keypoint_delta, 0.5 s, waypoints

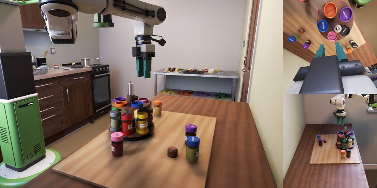R 9 111 794, 0 100 0, -57 0 82, 38. Base. Camera 386, 0 24 97, 100 1 0

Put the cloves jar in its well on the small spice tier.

R644579412488501475512501525 B500500500
